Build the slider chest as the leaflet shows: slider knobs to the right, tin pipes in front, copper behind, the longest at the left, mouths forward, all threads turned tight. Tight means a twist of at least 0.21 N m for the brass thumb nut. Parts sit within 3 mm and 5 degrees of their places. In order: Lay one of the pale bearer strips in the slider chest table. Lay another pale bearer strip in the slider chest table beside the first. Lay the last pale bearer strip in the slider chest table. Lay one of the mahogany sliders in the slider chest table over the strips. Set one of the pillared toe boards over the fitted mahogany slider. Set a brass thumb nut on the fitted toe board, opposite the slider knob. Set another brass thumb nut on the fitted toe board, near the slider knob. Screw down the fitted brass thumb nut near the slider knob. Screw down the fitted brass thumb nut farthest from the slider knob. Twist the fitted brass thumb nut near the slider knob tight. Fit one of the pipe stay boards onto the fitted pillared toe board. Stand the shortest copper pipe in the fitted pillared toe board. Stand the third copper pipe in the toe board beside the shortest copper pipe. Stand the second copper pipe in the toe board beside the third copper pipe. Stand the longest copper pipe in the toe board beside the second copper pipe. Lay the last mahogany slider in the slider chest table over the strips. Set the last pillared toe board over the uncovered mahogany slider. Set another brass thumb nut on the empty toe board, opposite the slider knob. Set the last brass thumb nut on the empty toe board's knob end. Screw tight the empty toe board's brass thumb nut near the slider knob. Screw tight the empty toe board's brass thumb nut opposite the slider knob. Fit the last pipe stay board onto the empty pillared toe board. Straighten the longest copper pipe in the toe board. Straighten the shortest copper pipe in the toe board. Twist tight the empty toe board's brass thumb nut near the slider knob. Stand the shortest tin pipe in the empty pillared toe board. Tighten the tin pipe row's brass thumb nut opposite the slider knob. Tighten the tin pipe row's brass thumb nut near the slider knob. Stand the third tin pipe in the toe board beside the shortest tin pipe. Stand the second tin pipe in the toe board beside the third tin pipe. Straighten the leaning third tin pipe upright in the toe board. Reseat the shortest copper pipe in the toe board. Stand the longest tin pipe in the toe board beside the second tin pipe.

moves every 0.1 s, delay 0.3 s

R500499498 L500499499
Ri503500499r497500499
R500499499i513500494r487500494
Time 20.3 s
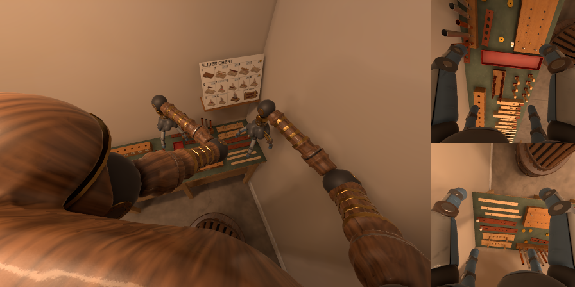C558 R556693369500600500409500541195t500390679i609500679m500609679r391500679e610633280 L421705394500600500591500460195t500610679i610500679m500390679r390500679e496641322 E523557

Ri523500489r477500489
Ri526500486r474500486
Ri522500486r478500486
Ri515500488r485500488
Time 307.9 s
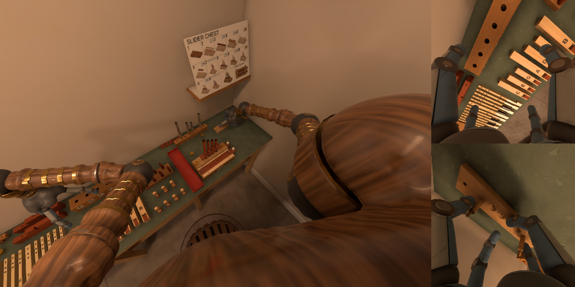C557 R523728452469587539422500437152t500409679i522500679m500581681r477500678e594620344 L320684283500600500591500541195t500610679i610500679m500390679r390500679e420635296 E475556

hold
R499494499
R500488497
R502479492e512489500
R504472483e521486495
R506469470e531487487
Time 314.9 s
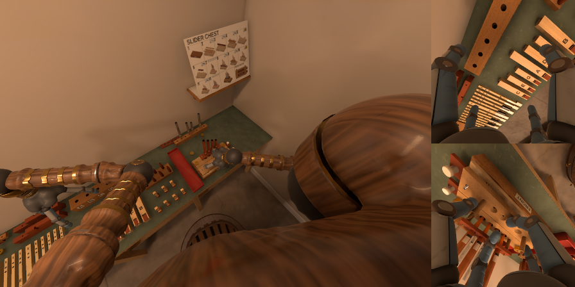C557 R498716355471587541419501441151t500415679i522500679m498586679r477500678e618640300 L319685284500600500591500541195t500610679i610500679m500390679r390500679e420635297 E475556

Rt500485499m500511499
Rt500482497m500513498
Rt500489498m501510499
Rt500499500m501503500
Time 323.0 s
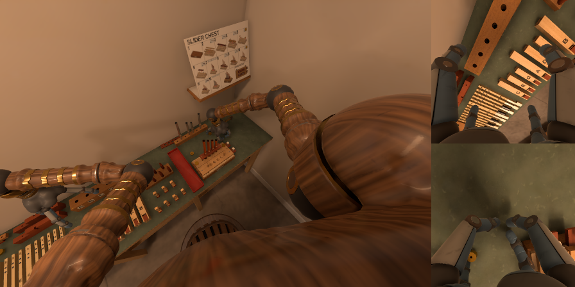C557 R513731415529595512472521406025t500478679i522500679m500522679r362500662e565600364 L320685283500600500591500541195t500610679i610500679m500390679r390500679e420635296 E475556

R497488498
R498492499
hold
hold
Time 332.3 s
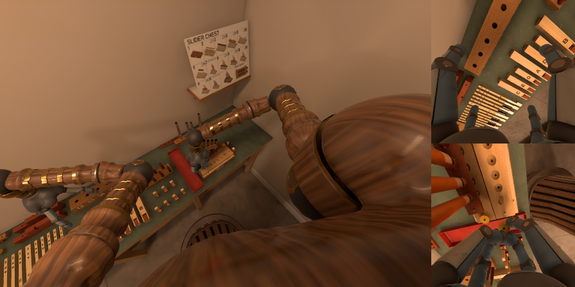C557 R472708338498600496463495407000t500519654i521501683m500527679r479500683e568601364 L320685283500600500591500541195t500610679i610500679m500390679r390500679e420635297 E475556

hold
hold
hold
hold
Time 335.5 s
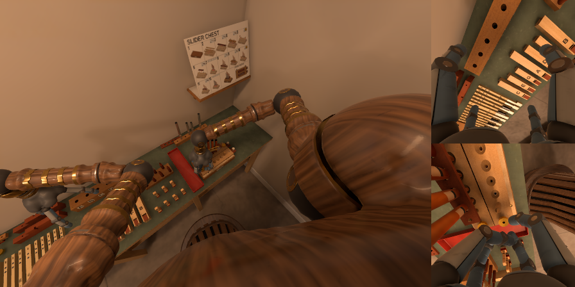C557 R474708339496600495459494409000t500519654i530500679m500527679r470500679e572602362 L320685283500600500591500541195t500610679i610500679m500390679r390500679e420635296 E475556

R502452516499512502500
R503452521498512502500
R504455525498512502500
R506460530498512503500
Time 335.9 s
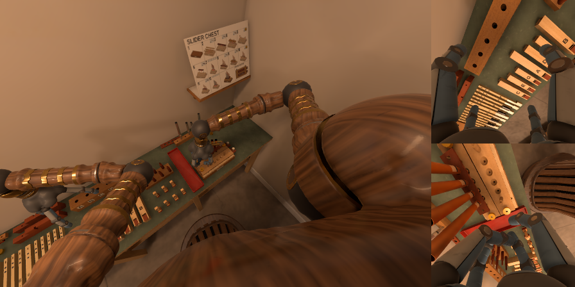C557 R475689342492600500445495417000t500519654i530500679m500527679r470500679e579593363 L320685283500600500591500541195t500610679i610500679m500390679r390500679e420635297 E475556

R508466534497512503500e520483495
R512478540497513503500e520489493
R515491543498514503500e520498491
R516506543499514503500e518508490
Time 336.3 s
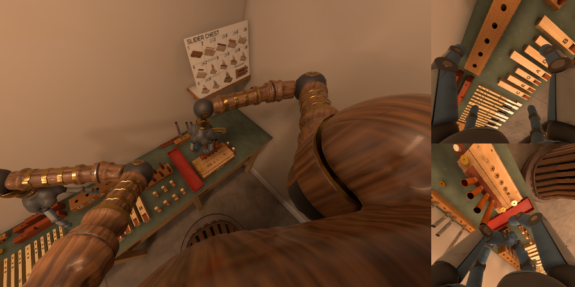C557 R476669353488599499431491428000t500519654i530500679m500527679r470500679e588585362 L320685283500600500591500541195t500610679i610500679m500390679r390500679e420635297 E475556

R515516542499513503500e515514490
R514526540499513503500e509520491
R512532538499513503500e505523492
R509536535500513503500e500526493
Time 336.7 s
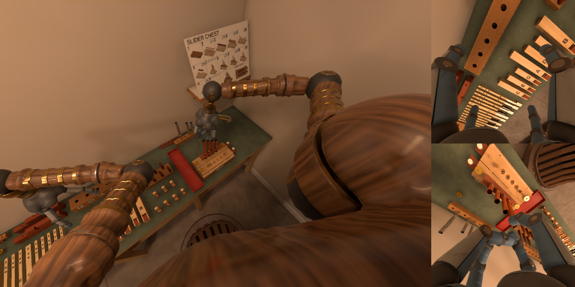C557 R482665371483599498419485444000t500519654i530500679m500527679r470500679e597583358 L320685283500600500591500541195t500610679i610500679m500390679r390500679e420635296 E475556

R506538533500514504500e498527493
R504540531499514504500
R503540531499514504500
R502541530499514504500
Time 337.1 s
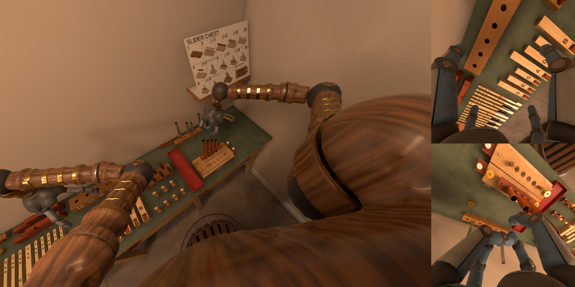C557 R487679389478598499410480461000t500519654i530500679m500527679r470500679e600592354 L320685283500600500591500541195t500610679i610500679m500390679r390500679e420635296 E475556

R503542530498514504500e485528496
R503541530498513504500e483526497
R504540531499513504500e481526496
R504540530499513505500e479526496
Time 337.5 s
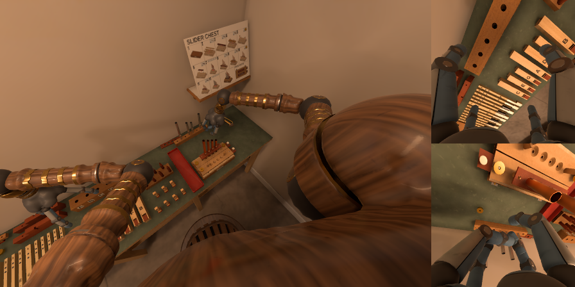C557 R489697403472596501405473482000t500519654i530500679m500527679r470500679e597605351 L320685283500600500591500541195t500610679i610500679m500390679r390500679e420635296 E475556

R502539527499512505500
R497537522499509504500
R492531515500507502500
R493519507501504501500
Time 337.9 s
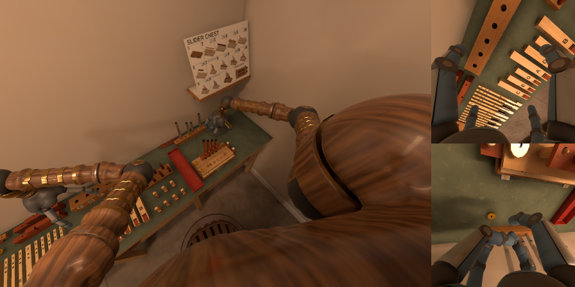C557 R491713415467594503405467499000t500519654i530500679m500527679r470500679e590616349 L320685283500600500591500541195t500610679i610500679m500390679r390500679e420635296 E475556

R496505501
hold
hold
hold
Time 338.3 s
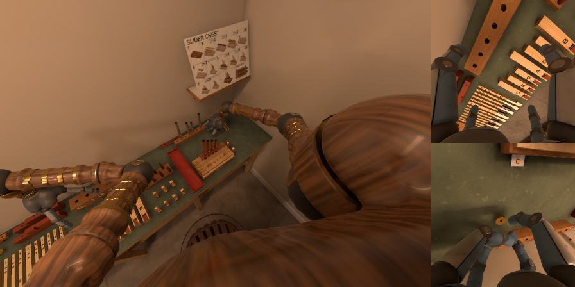C557 R490728425463593504408462512000t500519654i530500679m500527679r470500679e581624348 L320685283500600500591500541195t500610679i610500679m500390679r390500679e420635296 E475556

hold
R498499499
R497499499
hold
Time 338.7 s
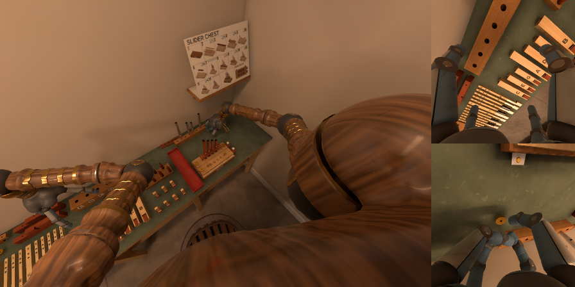C557 R489728425463593505408462512000t500519654i530500679m500527679r470500679e581624348 L320685283500600500591500541195t500610679i610500679m500390679r390500679e420635296 E475556

hold
hold
R501506498
R501512498499501500500
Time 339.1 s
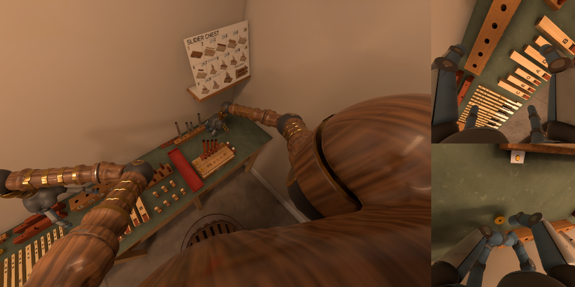C557 R489728425463593505408462512000t500519654i530500679m500527679r470500679e580624348 L320685283500600500591500541195t500610679i610500679m500390679r390500679e420635296 E475556

R500514499
R500511499e490503502
R500506498
hold
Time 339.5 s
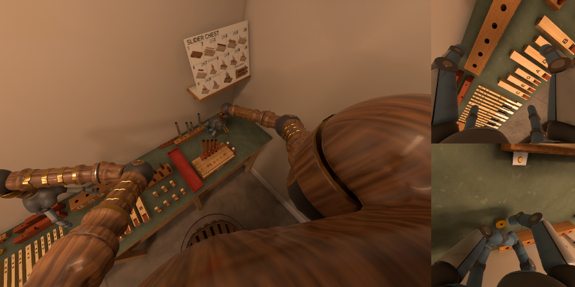C557 R489732425463593505408462513000t500519654i530500679m500527679r470500679e579626348 L320685283500600500591500541195t500610679i610500679m500390679r390500679e420635296 E475556

hold
R500499499
R500499499i492500500r508500500
hold
Ri492500500r508500500
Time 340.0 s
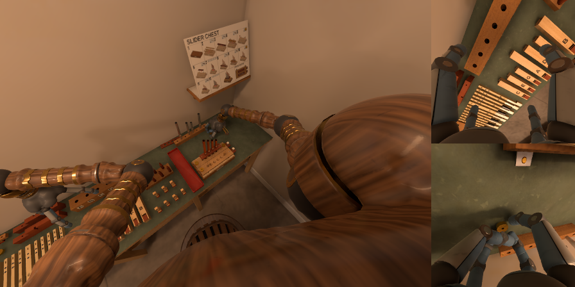C557 R489734425463593505408462513000t500519654i530500679m500527679r470500679e577626348 L320685283500600500591500541195t500610679i610500679m500390679r390500679e420635296 E475556

Ri492500500r508500500
Ri492500500r508500500
Ri492500499r508501499
Ri492499499r508501499
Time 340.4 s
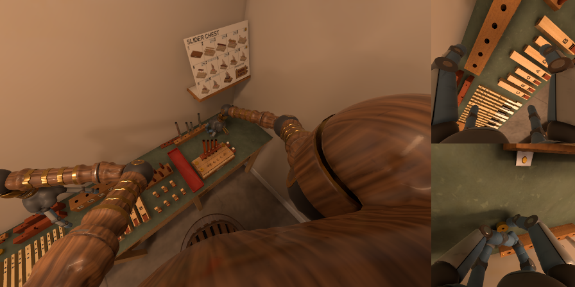C557 R489734425463593505408462513000t500519654i523500679m500527679r477500680e577626348 L320685283500600500591500541195t500610679i610500679m500390679r390500679e420635296 E475556

Ri490499498r510501498
hold
Rr510500496
hold
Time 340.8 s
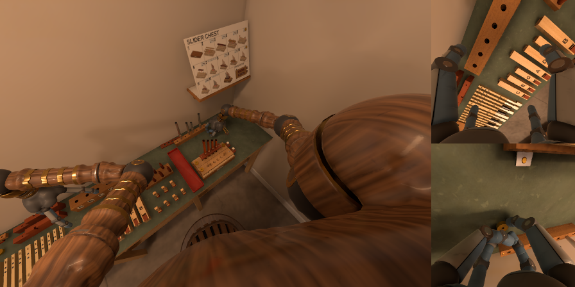C557 R489734425463593505408462513000t500519654i522500682m500527679r479500682e577626348 L320685283500600500591500541195t500610679i610500679m500390679r390500679e420635296 E475556

hold
R500494499
R501486497
R507478489
R515473480
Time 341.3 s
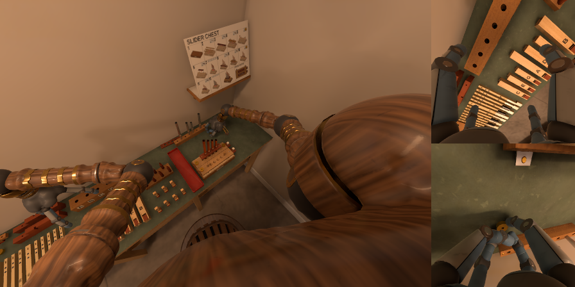C557 R489734425463593505408462513000t500519654i521500683m500527679r479501683e577626348 L320685283500600500591500541195t500610679i610500679m500390679r390500679e420635296 E475556

R522472472e539490488
R526474466e542490484
R528476463e542491480
R528477461e540492477
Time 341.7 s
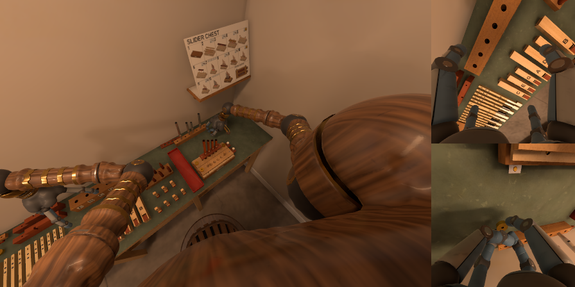C557 R492726420463593505408462513000t500519654i521499683m500527679r480501683e587624345 L320685283500600500591500541195t500610679i610500679m500390679r390500679e420635296 E475556

R528479460e538492475
R528481459e536492474
R527485457e534493472
R526489455e531494470
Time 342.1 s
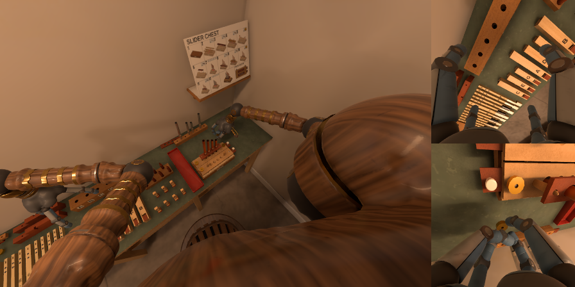C557 R504716405463593506408462513000t500519654i521499683m500527679r480501683e606619336 L320684283500600500591500541195t500610679i610500679m500390679r390500679e420635296 E475556

R524495455
R521501456
R512509468
R503514483
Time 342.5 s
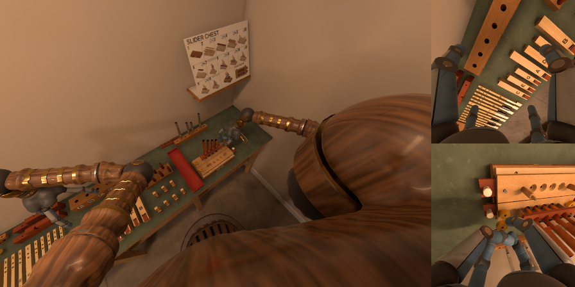C557 R515709387463593506408462513000t500519654i521499683m500527679r480501683e622616322 L319685283500600500591500541195t500610679i610500679m500390679r390500679e420635296 E475556

R499511493
hold
hold
R500499499
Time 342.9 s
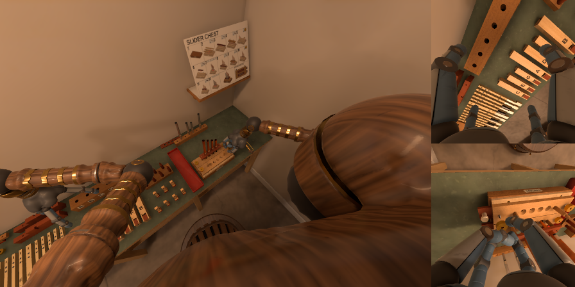C557 R521713374462592506408462513000t500519654i521499683m500527679r480501683e628618312 L319685284500600500591500541195t500610679i610500679m500390679r390500679e420635297 E475556

hold
R500501499
R500502499
R500504499
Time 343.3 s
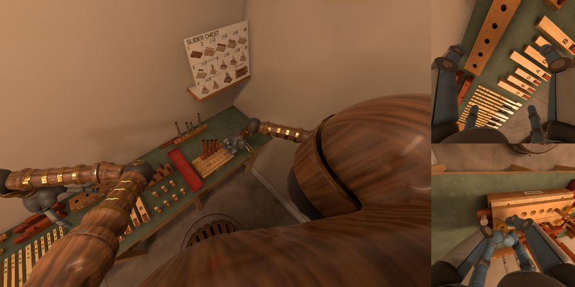C557 R521714374463593505408462513000t500519654i521499683m500527679r480501683e628618311 L319685283500600500591500541195t500610679i610500679m500390679r390500679e420635296 E475556

R499504499
R499504499
R500504498
R500503498t500502497i494499498
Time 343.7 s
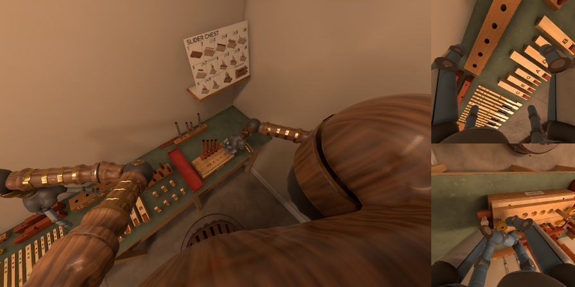C557 R521715374463593505408462513000t500519654i521499683m500527679r480501683e628619311 L319685283500600500591500541195t500610679i610500679m500390679r390500679e420635297 E475556

Rr505499498
Rt500501498r505498498
hold
R500500499t500499501
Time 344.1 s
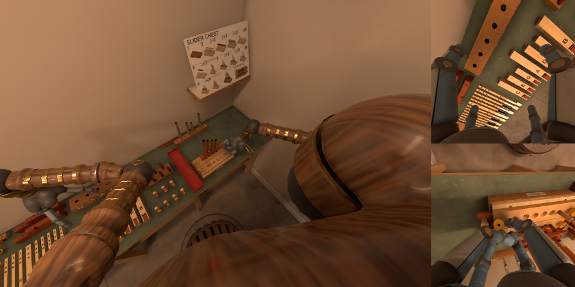C557 R521717374463593505408462513000t500519653i518500682m500527679r483502681e628620311 L319685284500600500591500541195t500610679i610500679m500390679r390500679e420635297 E475556

R500492499
R500484499
R499486499t500499502
hold
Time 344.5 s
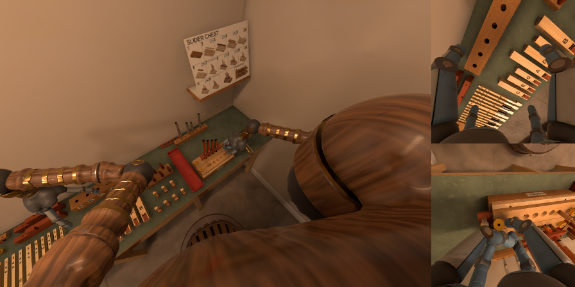C557 R521716374463593505408462513000t500520651i518500683m500527679r483501681e628620311 L319685284500600500591500541195t500610679i610500679m500390679r390500679e420635297 E475556

Rt500501499
Rt500501497
hold
Rt500500499
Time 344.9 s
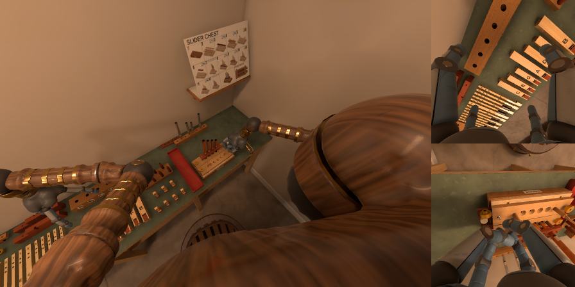C557 R521712374463593505408462513000t500519654i513498681m500527679r488500679e629618312 L319685284500600500591500541195t500610679i610500679m500390679r390500679e420635297 E475556

R501499498t500500501
hold
R500499499t500499502
Rt500499502
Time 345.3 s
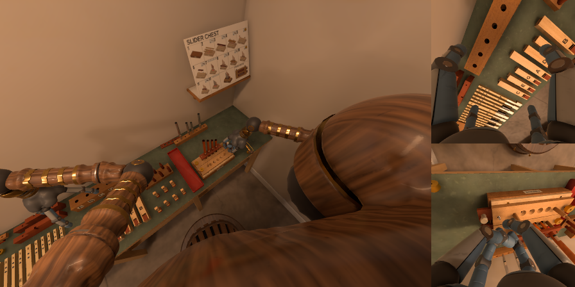C557 R521712374463593505408462513000t500520651i513498681m500527679r488500679e629618312 L319685283500600500591500541195t500610679i610500679m500390679r390500679e420635297 E475556

hold
Rt500501498
hold
hold
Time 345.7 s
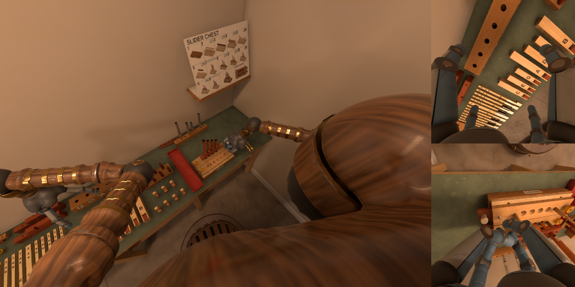C557 R521712374463593505408462513000t500519653i513498681m500527679r488500679e629618312 L319685283500600500591500541195t500610679i610500679m500390679r390500679e420635297 E475556

hold
Rt500500501
R503499500501498499500t500468526i503502498m500489500r496500499
R511498503503493497500t500463526i509502499m500495500r490500500
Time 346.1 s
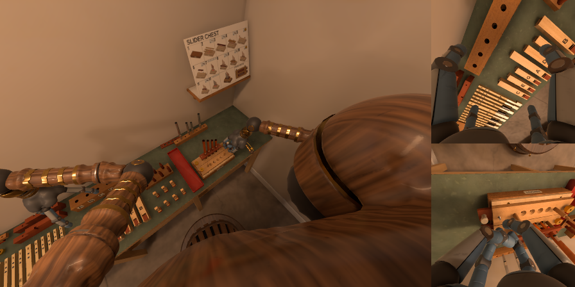C557 R521712374463593505408462513000t500520651i513498681m500527679r488500679e629618312 L319685283500600500591500541195t500610679i610500679m500390679r390500679e420635297 E475556

R519498506504488495500t500464519i515501499m500502500r485500500
R521498507504486494500t500474507i517501499m500511499r483501500
R522499507504486494500t500476503i519500500m500517500r481500500
R522501507504486493500t500482501i515500500m500514500r485500500
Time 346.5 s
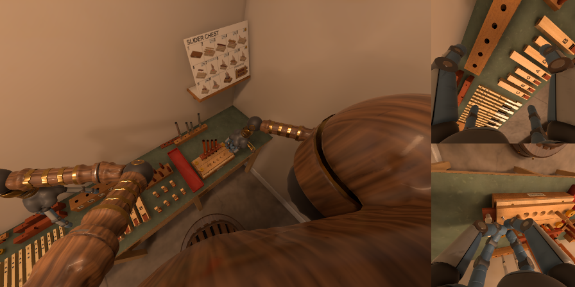C557 R524712375465594505407465506010t500491674i518500679m500521679r482500679e630616312 L319685284500600500591500541195t500610679i610500679m500390679r390500679e420635297 E475556

R521502507503486493500e499482515
R521502507503486494500e498482515
R521503507503486494500t500497501e498484513
R521505507502486494500t500498501e496487513
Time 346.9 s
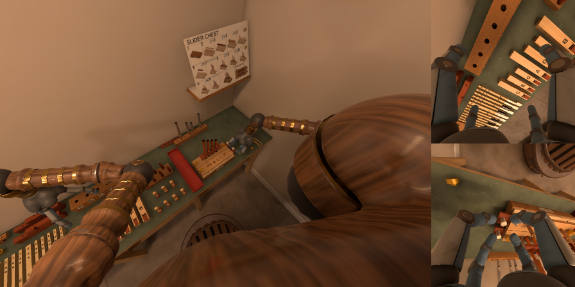C557 R535713379473596504405474483054t500464678i537500679m500537679r463500679e631607317 L319685283500600500591500541195t500610679i610500679m500390679r390500679e420635297 E475556

R520506508502486493500e495488514
R520507508502486493500e494489514
R519508508502486494500
R519509508501486494500
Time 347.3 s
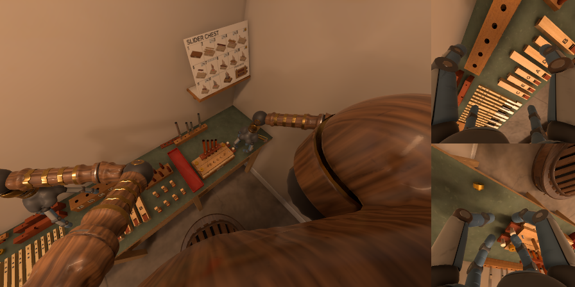C557 R544715382481598502409484462059t500460679i540500679m500540679r460500679e631600322 L319685283500600500591500541195t500610679i610500679m500390679r390500679e420635297 E475556

R519509508501486493500
R519508509501486494500
R518509508500486494500
R518511507500486495500
